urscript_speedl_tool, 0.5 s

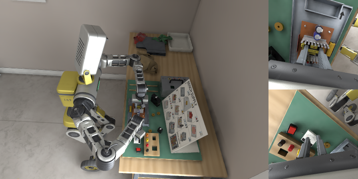R 65 1099 518, 0 100 0, -74 0 67, 19. L 93 1102 762, -1 100 0, -100 -1 3, 30. Base. Camera 1988, 4 76 64, 100 -5 0

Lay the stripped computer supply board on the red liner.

speedl(in_tool([0.001, -0.001, -0.005, 0.00, 0.00, 0.00]), a=5) # right
rq_move(212) # right
speedl(in_tool([0.000, 0.000, -0.004, 0.00, 0.00, 0.00]), a=5) # left
rq_move(152) # left
set_base([0.000, 0.000, 0.000])
